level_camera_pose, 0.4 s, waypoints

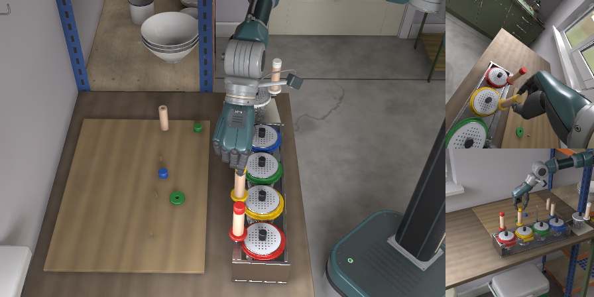R 47 842 741, 0 100 0, -18 0 -98, 8, tips 15 30 124, 15 61 125, 7 45 63, -10 43 56, -22 41 51. Base. Camera 1047, 1 73 68, 100 -1 0
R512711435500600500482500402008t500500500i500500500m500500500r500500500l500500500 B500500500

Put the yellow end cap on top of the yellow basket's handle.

R512711435500600500482501402000t502516495i503485495r501499500
